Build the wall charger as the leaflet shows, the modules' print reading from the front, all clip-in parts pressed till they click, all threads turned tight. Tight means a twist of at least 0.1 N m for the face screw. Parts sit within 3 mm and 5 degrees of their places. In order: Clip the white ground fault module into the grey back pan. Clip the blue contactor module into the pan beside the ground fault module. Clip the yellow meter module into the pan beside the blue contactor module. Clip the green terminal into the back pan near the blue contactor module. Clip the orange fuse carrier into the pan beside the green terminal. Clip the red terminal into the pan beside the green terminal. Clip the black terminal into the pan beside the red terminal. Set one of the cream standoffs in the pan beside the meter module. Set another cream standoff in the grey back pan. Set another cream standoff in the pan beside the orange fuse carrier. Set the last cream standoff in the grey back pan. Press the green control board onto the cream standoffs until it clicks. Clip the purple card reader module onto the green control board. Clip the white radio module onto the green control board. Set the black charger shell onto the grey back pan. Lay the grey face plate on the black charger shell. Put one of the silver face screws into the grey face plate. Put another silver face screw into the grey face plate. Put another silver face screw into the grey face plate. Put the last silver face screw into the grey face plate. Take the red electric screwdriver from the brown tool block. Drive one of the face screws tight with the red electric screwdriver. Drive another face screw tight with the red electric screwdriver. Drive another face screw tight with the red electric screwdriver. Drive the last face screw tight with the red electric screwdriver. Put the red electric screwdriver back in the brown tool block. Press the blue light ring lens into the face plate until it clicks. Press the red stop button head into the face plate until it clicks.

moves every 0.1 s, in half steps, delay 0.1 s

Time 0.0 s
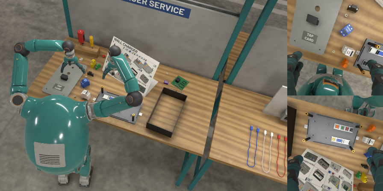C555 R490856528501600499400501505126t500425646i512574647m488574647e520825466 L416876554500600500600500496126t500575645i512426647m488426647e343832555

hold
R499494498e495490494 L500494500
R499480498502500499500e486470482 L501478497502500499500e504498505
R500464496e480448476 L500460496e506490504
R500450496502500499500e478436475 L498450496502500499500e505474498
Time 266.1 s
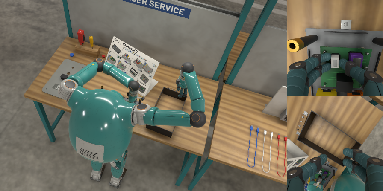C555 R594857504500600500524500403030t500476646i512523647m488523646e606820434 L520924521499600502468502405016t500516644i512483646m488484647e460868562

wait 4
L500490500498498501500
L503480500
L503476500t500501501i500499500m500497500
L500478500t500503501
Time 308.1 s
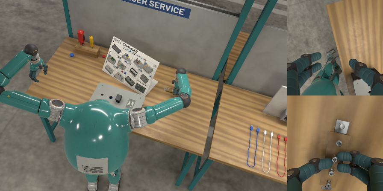C555 R604934562500600500496500400006t500487629i512511631m488510630e599859489 L371858524500600500558500581055t500537646i512464647m488465646e334820463

hold
hold
hold
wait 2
R500480500
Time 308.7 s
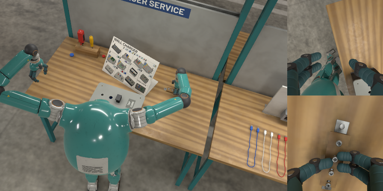C555 R604934562500600500496500400006t500488629i512511631m488510630e599859489 L371858524500600500558500581055t500537646i512464647m488465646e334820463

R500458500500498500500
R498430500500494500500i500499499
R494408500500488500500
R480400495500484500500
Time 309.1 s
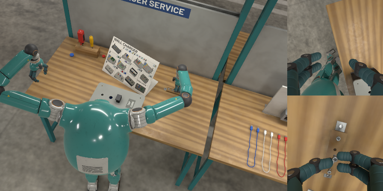C555 R604923562500600500499500400006t500488629i512511630m488510630e600855488 L371858524500600500558500581055t500537646i512464647m488465646e334820463

R461408488498482500500i500499500
R435432482498478500500
R413458477500476502500
R400482474500476502500
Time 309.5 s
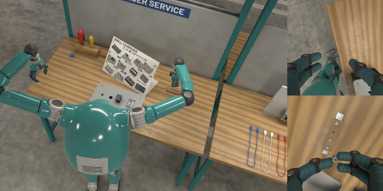C555 R593906559500600500514500401006t500488629i512511631m488510630e601846485 L371858524500600500558500581055t500537646i512464647m488465646e334820463

R398494472500476500500t500501500
R396500472498474500500
R396500472498472502500
R396500472500472502500m500499500
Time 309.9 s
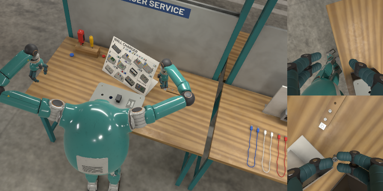C555 R570904552501600500534500406005t500488629i512511631m488510630e601845484 L371858524500600500558500581055t500537646i512464647m488465646e334820463

R398500472500472500500
R394500472498470500500e482506537
R394500476498470502500
R395500482498470502500
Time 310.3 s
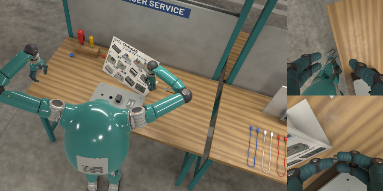C555 R547904546501600500554500416005t500488629i512511631m488509630e598847490 L371858524500600500558500581055t500537646i512464647m488465646e334820463

R395502488500470500500
R394500496500470500500
R392500504498470502500
R392500510500472502500
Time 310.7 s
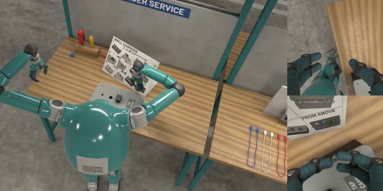C555 R524904544500600500572499430005t500488629i512511631m488509630e589851504 L371857524500600500558500581055t500537646i512464647m488465646e334820463

R393500514500472502500
R395500516500474500500
R395500514500474500500
R395500514500476502500
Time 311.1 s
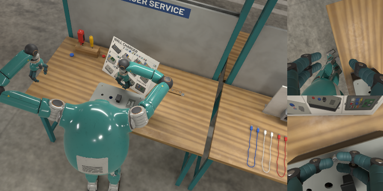C555 R500904547500600499585499447005t500488629i512511631m488509630e571854519 L371858524500600500558500581055t500537646i512464647m488465646e334820463

R393500516500478502500
R393500516502480500500
R397500514502482500500
R409508513500484502500
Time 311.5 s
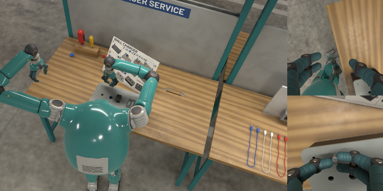C555 R476904550500600500592499462005t500488629i512511631m488509630e550855529 L371858524500600500558500581055t500537646i512464647m488465646e334820463

R424516510500488502500
R458524506502494500500
R484524503502496500500
R496516500
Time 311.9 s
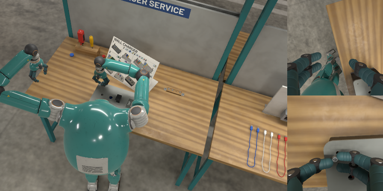C555 R463908552501600500595499469005t500488629i512511631m488509630e534855532 L371858524500600500558500581055t500537646i512464647m488465646e334820463

hold
hold
hold
R510506495
R516512491
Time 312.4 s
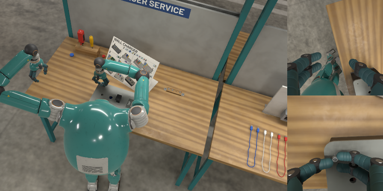C555 R463909552500600500595500469005t500488629i512511631m488509630e534857532 L371858524500600500558500581055t500537646i512464647m488465646e334820463

R512510493
hold
hold
hold
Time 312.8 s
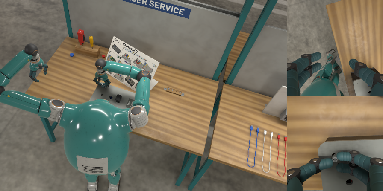C555 R465911551500600500595500469005t500488629i512511631m488509630e537858531 L371858524500600500558500581055t500537646i512464647m488465646e334820463

R498500500
R496500498
hold
hold
hold
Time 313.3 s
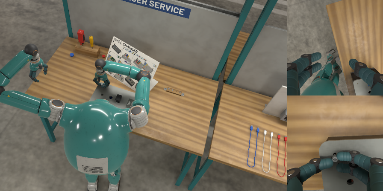C555 R464911551500600500595500469005t500488629i512511631m488509630e536858532 L371858524500600500558500581055t500537646i512464647m488465646e334820463

hold
R502502502
R502506502
R500510500
R500508500
R500506500t500501499
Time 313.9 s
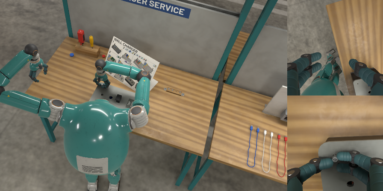C555 R464913551500600500595500469005t500488629i512511631m488509630e536858531 L371858524500600500558500581055t500537646i512464647m488465646e334820463

R500504500
R498502500
hold
R500500500t500501500
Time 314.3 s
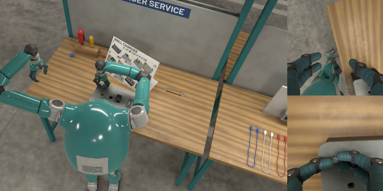C555 R464913551500600500595500469005t500488629i512511631m488509630e536859531 L371858524500600500558500581055t500537646i512464647m488465646e334820463

hold
hold
hold
Rt500500499i500499500
Rt500498500i500502500m500502500
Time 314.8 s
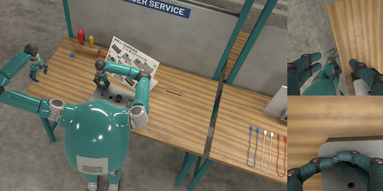C555 R464913551500600500595500469005t500488629i512511631m488509630e536859531 L371858524500600500558500581055t500537646i512464647m488465646e334820463

Rt500497500i500503500m500503500
Rt500496500i500505500m500505500
Rt500495500i500506500m500506500
hold
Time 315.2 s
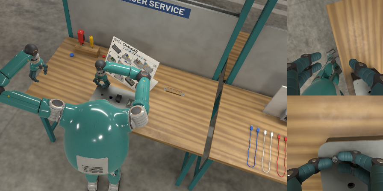C555 R464913551500600500595500469010t500486629i512513631m488512630e536859531 L371858524500600500558500581055t500537646i512464647m488465646e334820463

Rm500504501
Ri500501500
hold
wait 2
R500490500
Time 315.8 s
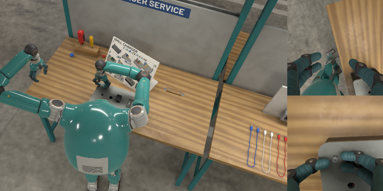C555 R464913551500600500595500469019t500482629i512518631m488517631e536859531 L371858524500600500558500581055t500537646i512464647m488465646e334820463

R500470500
R514450499500504500500
R540440498500508500500
R570448496500514500500
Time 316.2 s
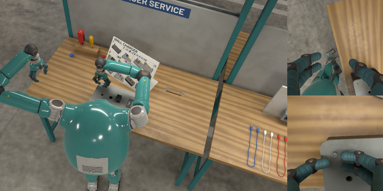C555 R465907551500600500595500468019t500482629i512518631m488517631e537856532 L371858524500600500558500581055t500537646i512464647m488465646e334820463

R594472495500518500500
R608494496498520500500
R612502496498524500500
R610502496500526500500
